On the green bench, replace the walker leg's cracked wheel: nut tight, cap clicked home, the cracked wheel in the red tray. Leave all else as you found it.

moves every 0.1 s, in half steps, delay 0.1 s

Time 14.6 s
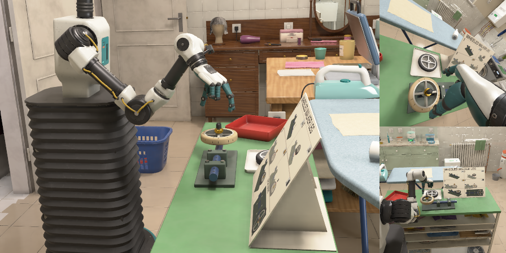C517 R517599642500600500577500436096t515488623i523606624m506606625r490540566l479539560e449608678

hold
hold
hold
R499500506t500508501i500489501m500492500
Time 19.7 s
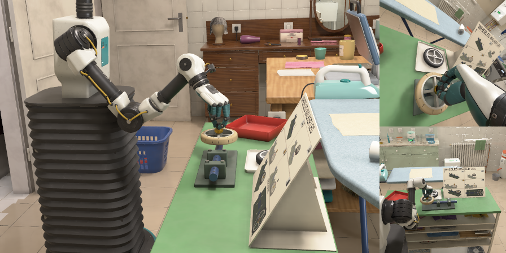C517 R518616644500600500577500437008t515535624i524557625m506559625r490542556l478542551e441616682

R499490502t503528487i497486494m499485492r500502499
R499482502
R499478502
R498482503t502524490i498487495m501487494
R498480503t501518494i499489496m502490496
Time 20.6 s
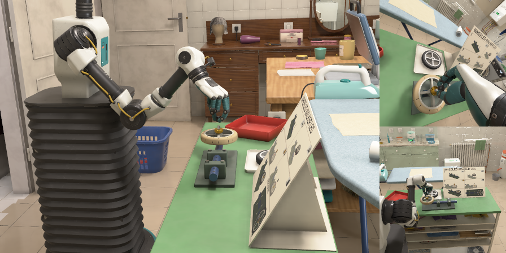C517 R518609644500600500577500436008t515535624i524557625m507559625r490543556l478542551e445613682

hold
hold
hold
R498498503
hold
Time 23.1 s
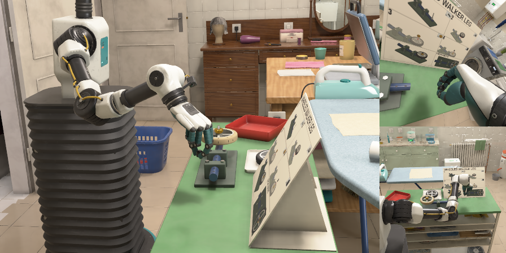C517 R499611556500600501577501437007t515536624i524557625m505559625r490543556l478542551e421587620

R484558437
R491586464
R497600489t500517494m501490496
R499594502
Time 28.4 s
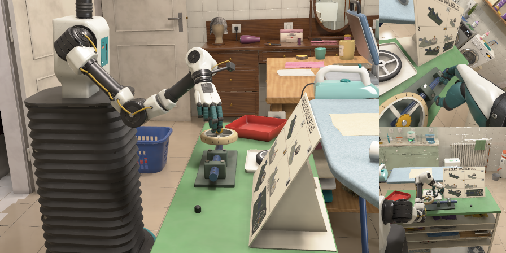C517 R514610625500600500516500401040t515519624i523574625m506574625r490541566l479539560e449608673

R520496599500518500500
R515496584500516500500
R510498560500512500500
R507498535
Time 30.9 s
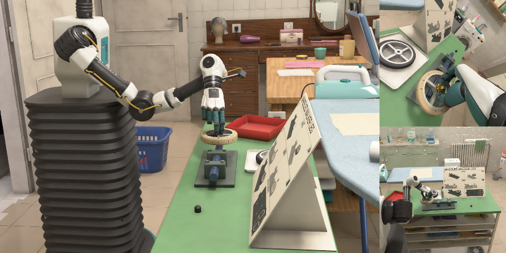C517 R518620644500600500497500400020t514530624i524566625m506565625r490540564l479539557e451608690

R499496502498478499500t504531488r500500497l501500498
R499496502500468500500t504531487l500500498
R499496502500460500500m500483493r500500497l500500498
R499496502500454500500
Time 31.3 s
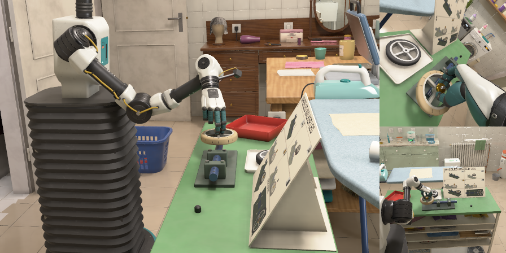C517 R518620644500600500515500401019t517530624i524565625m506564625r490540561l479539555e449610690

R501496503501450498500i498484495m500485493r500501497l500501498
R502496504501444498500t497530487l500501498
R502496504498442499500
R502496504498444499500t493530487m500487494r499501498l500501498
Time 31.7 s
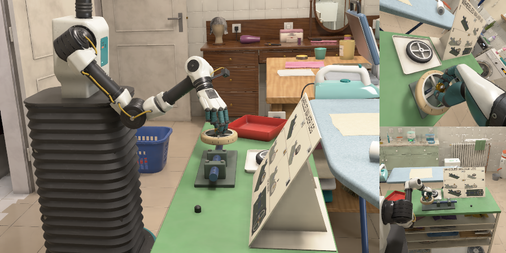C517 R518620644500600500550500413018t523530624i524566625m506562624r490541558l479541552e444614689

R501496505501448498500
R501496505501466498500t491530487l500501499
R501496505
hold
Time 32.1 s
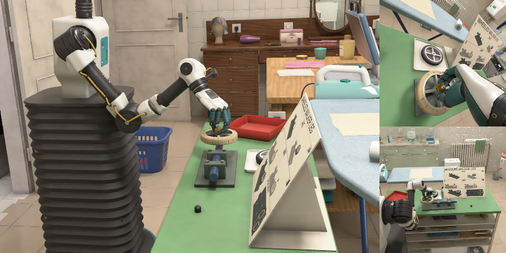C517 R518620644500600500573500432019t513530623i525564625m506565625r490542556l478542551e440617684

Rt502530488i497487496m500483493r500501500
R497496501500494500500t504528489i497489496m500484493
R497496501500460500500t504524492i498491497m500486495
R497496501500424500500t504522493i498492497m499487495
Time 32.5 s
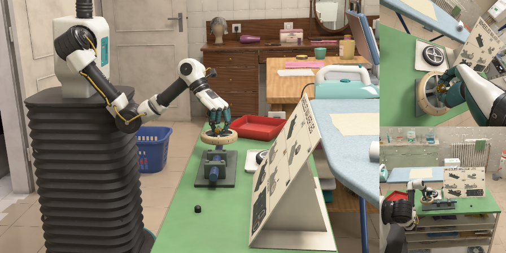C517 R518620644500600500581500441020t511530624i524563625m506566625r490543556l478542551e438618682

R497496501500406500500t503520494i498493498m499488496
R498496499500402500500t503519494i498494498
R499496502500402500500t502518494m500489496
R499496502500402500500t500518494m501491496
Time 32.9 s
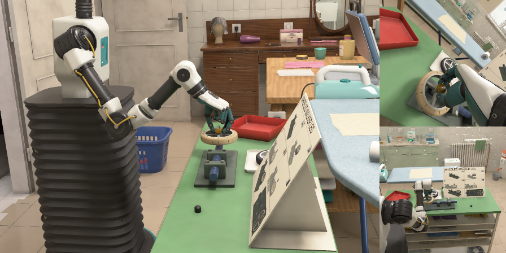C517 R518620644500600499600500497020t514529624i524564625m505564625r490543556l478542551e434618667

R499496502502400501500t499517495
R499494502503402499500i499494498m500491497
R499494502503402499500m500491497
R499494502501408498500t500513497i499496499m500493498
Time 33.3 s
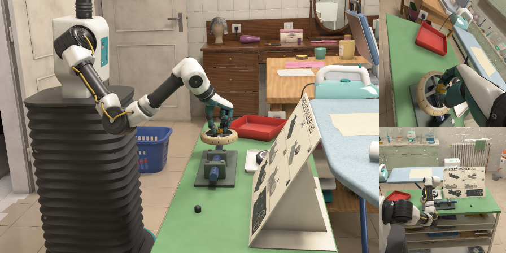C517 R518620644500600499570501571021t514529624i524564625m506565625r490543556l478542551e437607649

R501494503501436498500t500504499i500498500m500498499
R501494503502476501500t500499500i500501500m500501500
R499494502502536501500t499497500i500503500m500503500
R499494502500588500500t499496500i500505500m500505500
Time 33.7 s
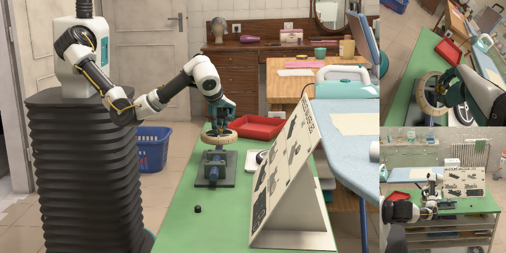C517 R518619644500600500558500581025t514526624i524566625m506566625r490543556l478542551e440604648

R496496502498612499500t500492500i500509500m500508500r500499502l500498504
R498496503500614500500t501494500i500507500r500498506l500499503
R500496504500610500500i500504500r500498506l501498506
R500496504498604499500r500500502l501500503
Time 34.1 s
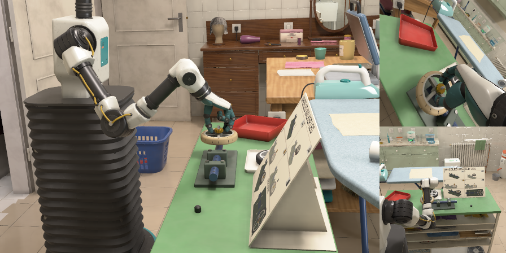C517 R518619644500600501599500514039t515519624i524574625m506574625r490541561l478540555e433615658

R498498503498604499500r500500502l500500503
R498498503499604502500r500500502l500500502
R498498503499604502500t500505500i500495500m500495500r500499504l500499503
R498498503498610503500l501499502
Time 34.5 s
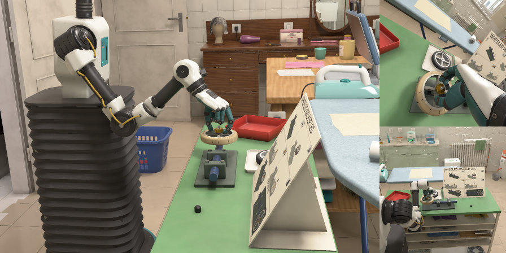C517 R518619644501600501580500441038t515520624i524573625m506573625r490540564l478540558e438618680

R500498504498616503500t500505500i500495500m500495500
R500496507499618502500t500504500i500495500m500495500
R499496506499596502500t500504500i500496500m500495500
R500494504t500504500i500495500m500495500
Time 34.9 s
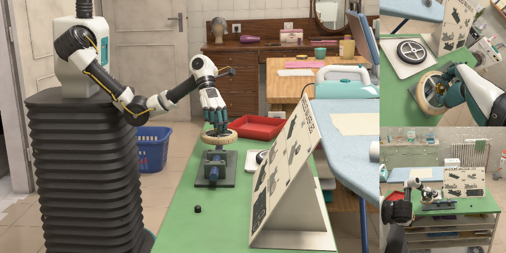C517 R518619644501600501513500401026t515526624i524567625m506567626r490540566l479539560e448610690

R499496502499492502500t500504500i499500500m500500499
R498496503499436502500t500500499i500499500m500498499
R496496502499400502500t500506498i499497499m500496498
R497496501500388500500t500512497i499492498m500492498r500500497l500500498
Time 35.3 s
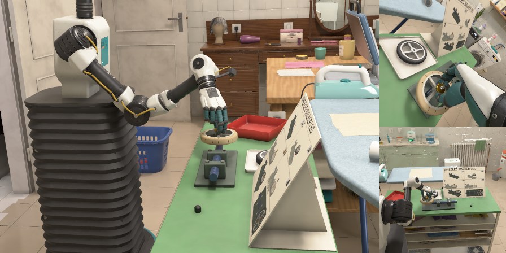C517 R518619644500600500547500412024t515528624i524567626m506566625r490540566l479539560e444614688

R499496502501388498500t501517496i499490497m500490497l501500497
R499496502498392499500m500491497r500500497
R501494503498394499500r500500497l501501497
R501494503500398500500t501516495r500500497
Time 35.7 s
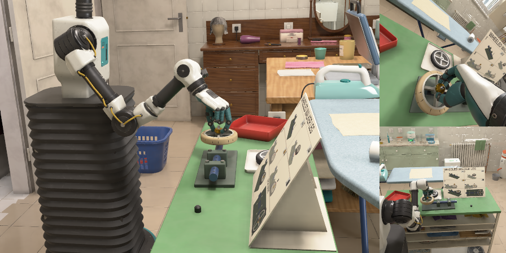C517 R518619644500600499593500463021t515529624i524565625m506565625r490540563l479539557e437618677

R499496502503398499500m500492497r500500497l500500498
R499496502503396499500r500501497l500500498
R501496503502390501500
R501494503502388501500r500501498l500501498
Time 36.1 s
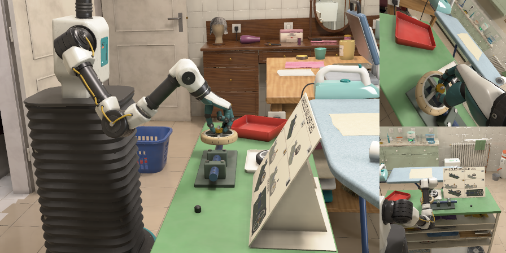C517 R518619644500600498588501548021t515528624i524565625m506564625r490541558l479540553e434611652

R501494503503390499500t501514496i499494498m500493497
R498494503503420499500t500506499i499497500m500497499l501500500
R498494503503462499500t500499500i500501500m500501500r500500501l500499501
R498496503500524500500t500498500i500503500m500503500
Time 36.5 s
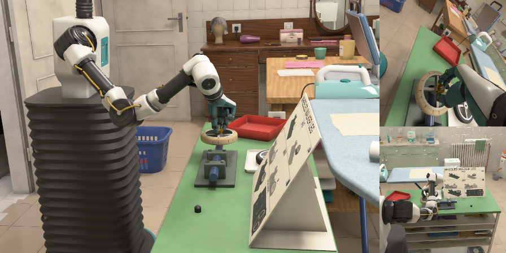C517 R518619644500600500548500588023t515527624i524565625m506565625r490541558l479540553e443602648

R496496502500582500500t500496500i500505500m500505500
R496498502500610500500t500493500i500508500m500509500r500500502l500500502
R496496502500612500500t500494500i500506500m500507500l500500503
R500498504500610500500t500497500r500500502l500500503
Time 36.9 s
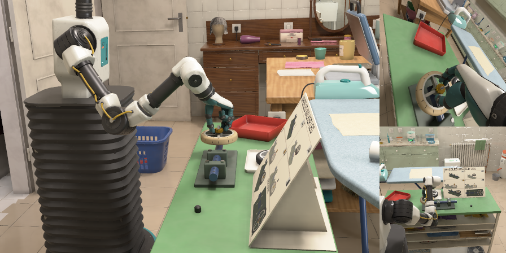C517 R518619644500600500593500537038t515520624i524573625m506573625r490541560l478539555e433612653

R501498503498606499500r500500502l500500503
R499498502498604499500r500500502
R496496502497604501500r500500502
R496498502499606502500t500506500i500495500m500495500r500500504l501500502
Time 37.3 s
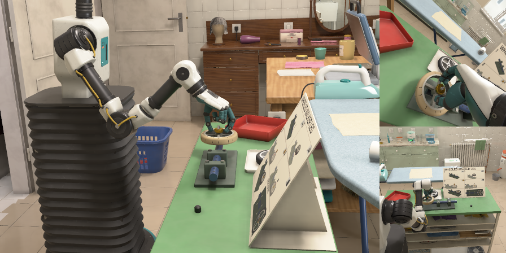C517 R518619644501600501592500461039t515520624i524574625m506574625r490541562l478539558e436618674

R500498504498610503500t500505500
R500498504498614503500t500505500m500495500
R500496504498616503500t500504500i499496500m500495500
R500496504499606502500t500504500i500496500m500495500
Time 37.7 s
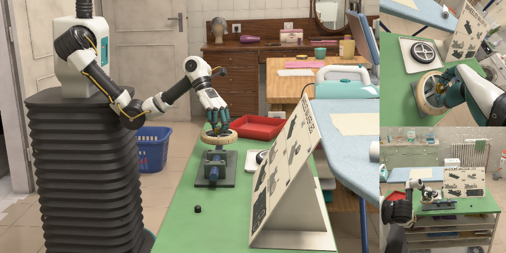C517 R518619644501600501533501406027t515526624i524568625m506568625r490541566l479539559e445613689

R500494504497560501500t500504500i500496500m500495500
R498494503497502501500t500501500i499500500m500499500
R496496502499444502500t501507498i499498499m500496498r500500499l500500499
R496496502499406502500t501513496i499494498m500493497r500500497l500500497
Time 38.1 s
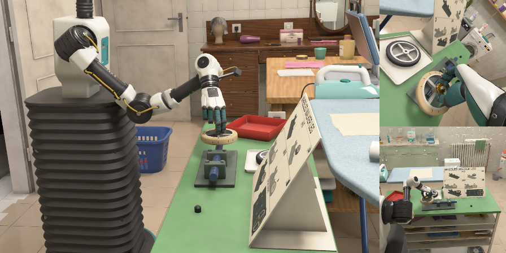C517 R518619644500600500525500403024t515528624i523567625m506566626r490541566l479539559e447612690

R497496501500390500500t501516495i499491498m500492497
R499494502500388500500r500500497l501500497
R499494502500390500500t500515496i499491498m500492497r500500497l501501498
R501494503501394498500l501501498
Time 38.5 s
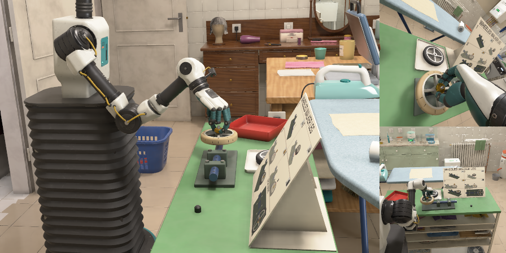C517 R518619644499600500587501451021t516529624i524566625m506565625r490541562l479540556e438618678

R501494503501398498500r500500497l500500498
R501494503501400498500l500500498
R501494503500396500500i499493498r499501497l500500498
R499494502502390501500
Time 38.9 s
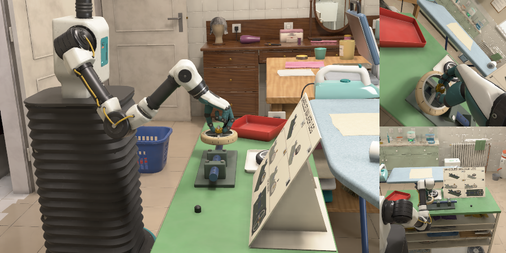C517 R518619644500600499599500515021t516529624i524565625m506565625r491541559l479540553e433616661

R499494502503388499500l500501498
R501494503503390499500r500501499
R500494504503412499500t500507498i499497499m500497499l500500499
R500494504501450498500t500499500i499500500m500501500r500500501l500499501
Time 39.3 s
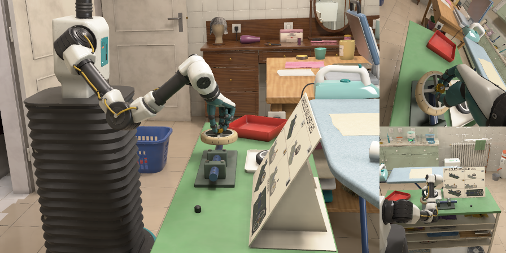C517 R518619644500600500552500585022t516528624i524566625m507565625r490542557l478541551e442603648

R498494503501482498500t500498500i500502500m500503500r500499501
Rt499496500i500504500m500505500
Rt499493500i501508500m500508500r500500502l501500502
Ri500506500r500498503l500500503
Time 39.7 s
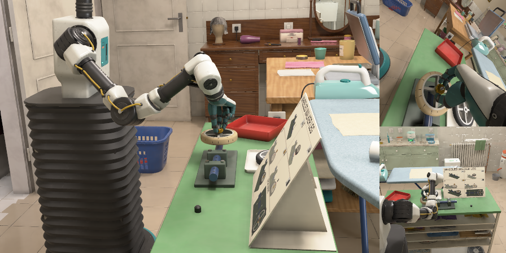C517 R518619644500600500545500589029t516525624i523569625m507569625r490541558l478540553e443601648

Rr500499506l500499503
Rt500499500l500500502
R499498502499530502500l500500502
R499498502499578502500r500500502
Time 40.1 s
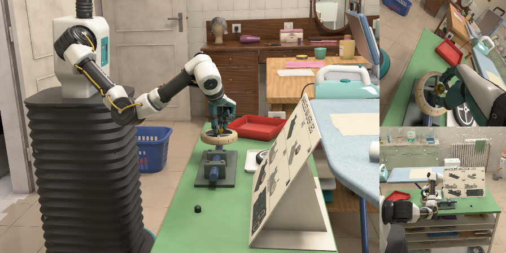C517 R519619644500600500553500585039t515519624i523574625m507574625r490540564l478540556e442603648

R496498502500606500500r500500502l500500502
R495496504499614497500
R497496505498610499500l501500502
R498498503500604500500
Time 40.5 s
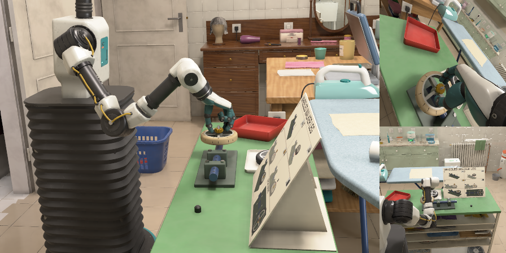C517 R518619644500600500598500522039t515520624i523574625m507574625r490540566l478540558e433615656

R500498504500602500500
R498498503499602502500l500499501
R498498503499602502500t500504500i500497500m500497500
R498496503498608503500t500505500i500496500m500495500
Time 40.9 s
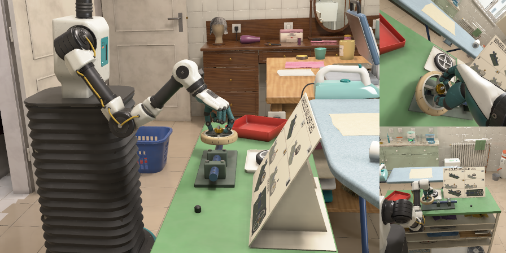C517 R518619644501600501590500457039t515520624i523574625m507574625r490540566l479539560e436618673

R500496504498616503500t500505500i500496500
R499498506498618503500t500505500i500496500m500495500
R499498506498616503500t500504500i500496500m500495500
R500494504497574501500t500504500i500496500m500495500
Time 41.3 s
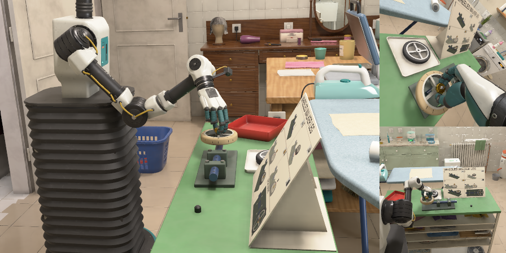C517 R518619644501600501518501402026t515527625i524568625m507567625r490540566l478539560e448611690

R500494504497522501500t500505500i500495500m500501500
R498496503499460502500t500501500i500499500m500499500
R497496501502414501500t500507498i500497499m500495498r500500499l501501499
R497496501500392500500t500511496i499495498m499492497r500500497l501500497
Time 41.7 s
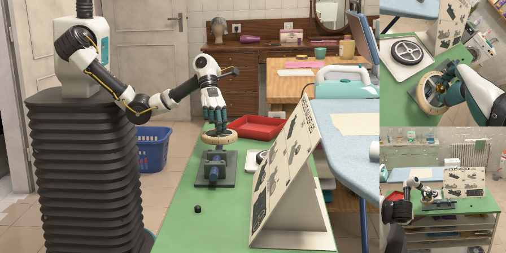C517 R518619644500600500527500404024t516528625i524567626m507568626r490540566l478539560e448611690

R497496501498386499500t500513496i499494498l501500497
R499496502498390499500t500514496i499494498m500492497r500500497l501500497
R499494502500394500500t500515495i499493498r500500497l501500497
R500494500500400500500t500516495i499493498r500500497
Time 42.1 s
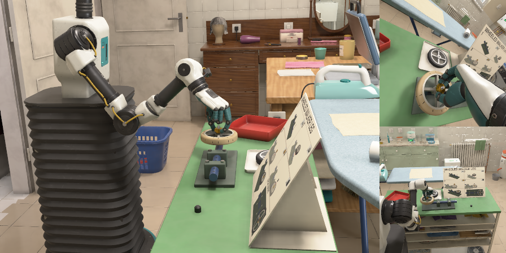C517 R518619644500600500589500454021t516529624i524566625m506566625r490540563l479539556e438618680

R500494500501400498500m500492497r500500497l500500498
R499494502501398498500r500500497l500500498
R501494503503394499500
R502494501502388501500r500501498l500501498
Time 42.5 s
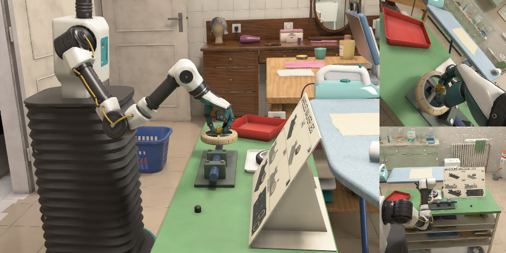C517 R518619644500600499593501536021t516529624i524565625m506565625r491539559l479539553e433613654

R502494501502386501500
R501494503503398499500t500511497i499496499m500495498
R501494503503436499500t500503500i500499500m500499500r500499501l500499501
R499494502503486499500t500499500i500502500m500502500
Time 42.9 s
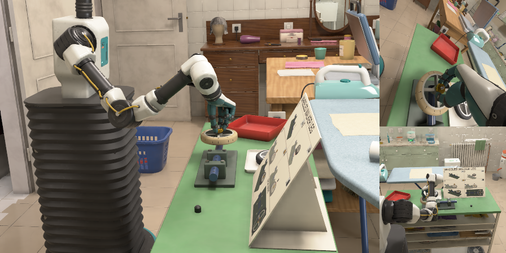C517 R518619643500600499549500587022t517528624i524566625m507565625r491540558l479540552e442602648

R498494503500548500500t499497500i500504500m500504500
R496496502500596500500t499494499i500507500m500507500r500500501l500500501
R496498502500614500500t499493499i500506500m500507500r500500502l500500502
R498498503500614500500t499495500r499501505l500501504
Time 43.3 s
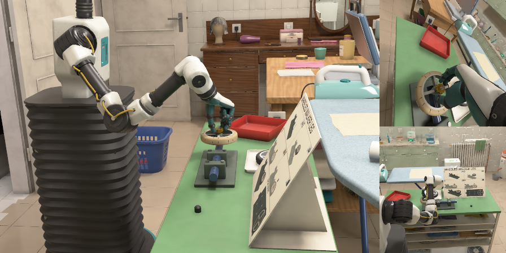C517 R518619643500600500582500557033t516523624i524571625m507571625r491539559l478539553e436608649

R500498504500608500500
R498498503500604500500r500500503l500500503
R498498503500602500500r500500502
R498498503499602502500r500500502l500500502
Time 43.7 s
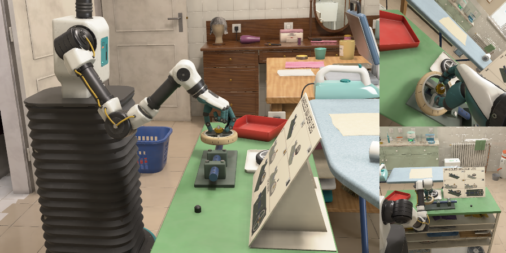C517 R518619644501600501596499473039t515519624i524573625m507574625r490540564l478539558e435618670

R498498503498606503500t500505500i500496500m500496500r500501502l501500502
R498498503498612503500
R500496504499616502500m500496500
R501496505499620502500t500504500i500497500m500496500
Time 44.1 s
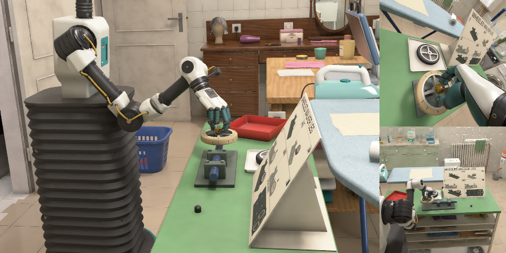C517 R518619644501600501546500411031t515524624i524570625m507570625r490540566l479539560e443614688

R501496505498596503500i500497500m500496500
R500494504498544503500t500504500i500497500m500496500
R496496502499484502500t500504500i500497500m500496500
R496496502500430500500t500504500i500496500m500501500
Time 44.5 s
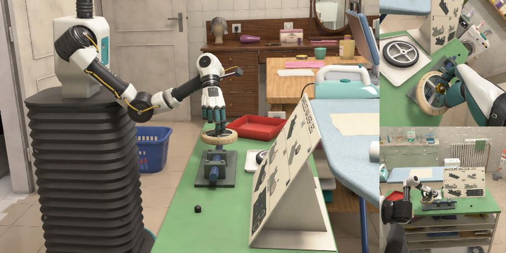C517 R518619644500600500513500401025t515527624i524567625m507567625r490540566l479539560e449610690

R496496502500398500500t500502499i499500500m500499499
R497496501500388500500t500508498i499497499m500496499r500500498l500500498
R499496502500388500500t500514496i499494498m499492498r500500497
R499496502498392499500t500516496i499492498l500500497
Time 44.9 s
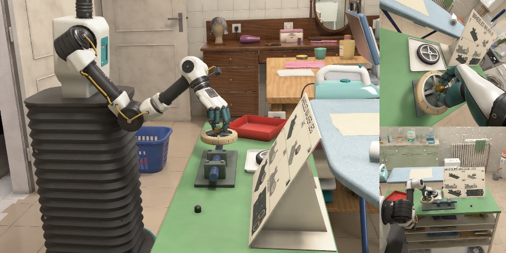C517 R518619644500600500579500439022t516529624i523567625m506566625r490540564l479539558e439617681

R501496503498398499500t500516495i499491498m500492497r500500497
R501496503500400500500r500500497l501501498
R502496501502398501500r500500497l501501498
R500496500503396499500i499493498r500500497l501501498
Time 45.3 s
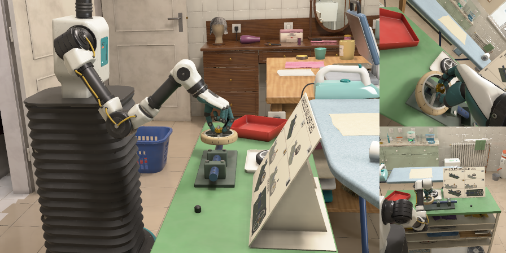C517 R518619644500600499600500500021t515529624i523565625m506565625r490540561l479540556e434617666

R499496502503390499500l500500498
R499496502502386501500r500501497l500500498
R501494503502388501500t501514496i499494498m500494498r500500498
R501494503503418499500t500506498i500497499m500497499r500500499
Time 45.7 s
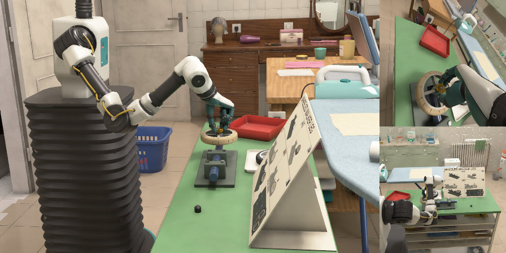C517 R518619643500600499569501572021t515529624i523565625m506565625r490541558l479540553e436608649

R501494503503458499500t500499500i500501500m500501500r500500502l500500501
R498494503501486498500t499498500i500503500m500503500
Rt499496500i500505500m500505500r500500501
R499496502500500500500t499494500i500507500m500508500r500500502l500500502
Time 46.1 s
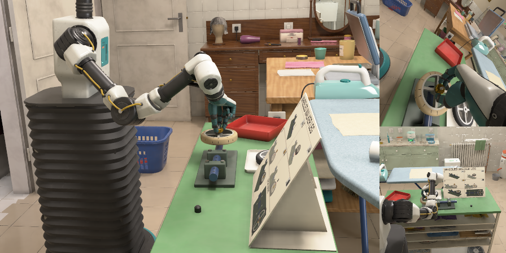C517 R518618644501600500545500589028t515525624i524568625m506568625r491541560l479540554e443601648

Rt499494500l500500503
Rt500496500
R496498502500504500500r500500502
R496498502500536500500l500500502
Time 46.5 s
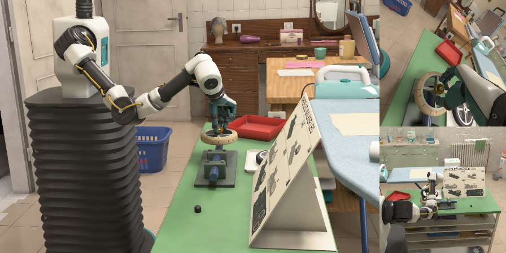C517 R519618644500600500546500589039t515520624i524574625m506574625r491541562l478540557e443601648

R497498501499580502500r500500502
R496498502499604502500r499500502
R498496503498610499500l500499501
R498496503499606497500r500500502
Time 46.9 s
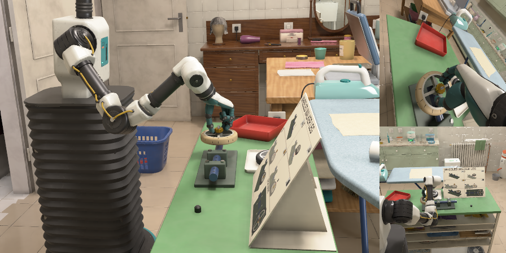C517 R518619644500600500592500540039t515519624i524574625m506574625r490540564l478540558e434612652

R498498503500604500500r500500502
R498498503500600500500l501499501
R500496504497600501500
R498498503497602501500t500505500i500496500m500496500
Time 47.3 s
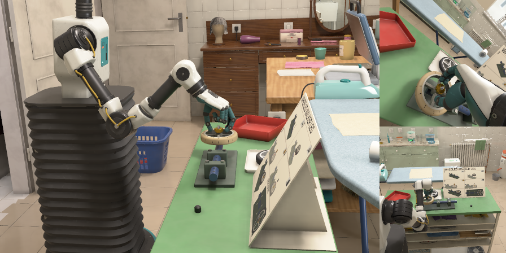C517 R518619644501600501594500466039t515519624i524574625m506574625r490540566l479539560e436618673

R497498505499604502500
R500496504499608502500m500496500
R501496505498610503500t500503500i500497500m500496500
R500496504498588503500t500503500i500497500m500496500
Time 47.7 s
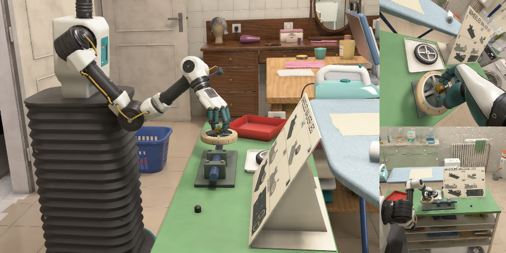C517 R518619644501600501542500409030t515524624i524569625m506569625r490540566l479539560e444614689

R500496504499538502500t500503500i500497500m500496500
R498496503499484502500t500504500i500497500m500496500
R496496502499434502500t500504500i500496500m500501500
R497496501500406500500t500499500i500501500m499500500
